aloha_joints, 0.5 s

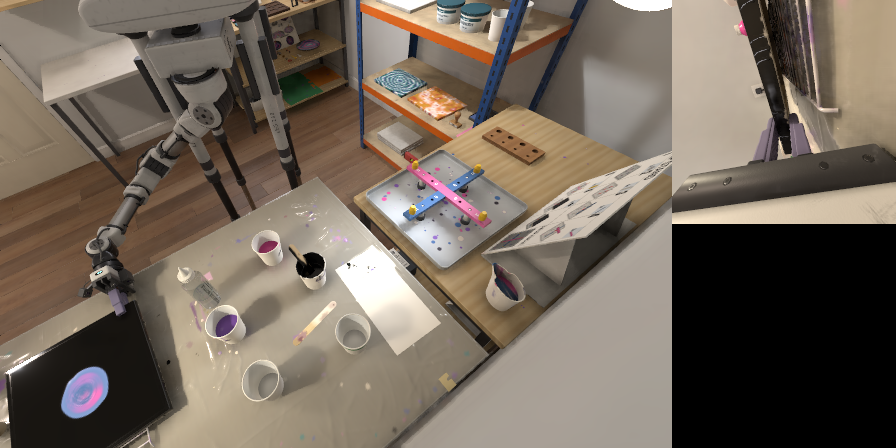R joints 106 54 -92 95 -48 39 11, 739 -281 50, 88 46 -11, -10 -5 -99, 16. Torso joints 559. Base. Camera 1125 299 774, -61 1 -79, 14 99 -9
[1.852, 0.949, -1.610, 1.665, -0.835, 0.677, 0.184, 0.15, 0.559, 0.000, 0.000, 0.000]

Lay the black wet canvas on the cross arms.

[1.861, 0.852, -1.547, 1.652, -0.783, 0.721, 0.094, 0.01, 0.559, 0.000, 0.000, 0.000]
